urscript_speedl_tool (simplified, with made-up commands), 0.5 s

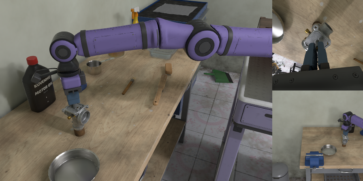R -215 467 663, -1 100 -1, -38 0 92, 6. Camera 622, 0 55 84, 100 1 0

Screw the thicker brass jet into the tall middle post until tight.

speedl(in_tool([0.000, -0.001, 0.000, 0.00, 0.00, 2.00]), a=5)
rq_move(239)
